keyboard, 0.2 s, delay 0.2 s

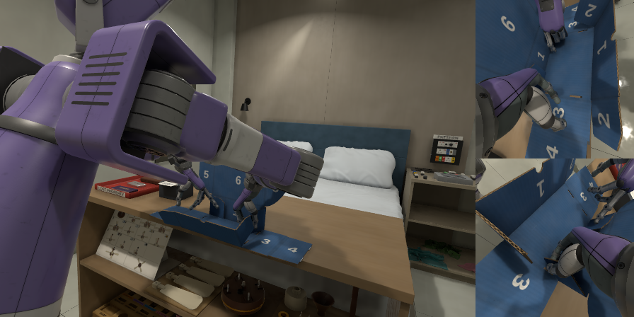R 71 360 868, 45 89 -1, -79 40 47, 0, tips 19 38 124, 21 53 120, 5 48 115, -11 109 120. L -164 334 962, -25 97 -3, -96 -25 -12, 79, tips 15 -11 124, 21 -57 125, -1 -153 102, -12 -68 122. Base. Camera 1192, 1 15 99, 100 -6 0

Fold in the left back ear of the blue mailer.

L> a37 r15 s1 e3 l4 z3 middle 10 -3 -3
